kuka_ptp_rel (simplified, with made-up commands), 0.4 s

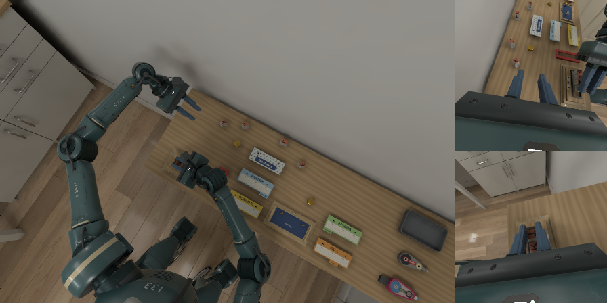R joints 62 -17 -63 68 -103 67 -35, 376 300 63, -20 73 -66, 97 26 0, 18. L joints 80 64 -70 65 -50 84 -75, 537 369 127, 19 -74 -64, -97 -25 0, 29. Torso joints 291. Base. Camera 379 63 1014, 15 14 -98, 69 -72 0

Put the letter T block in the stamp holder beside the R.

R: PTP_REL {A1 -0.75, A2 0.91, A3 -0.44, A4 1.00, A5 -0.45, A6 -0.53, A7 0.38}
R: GRIP(9.8)
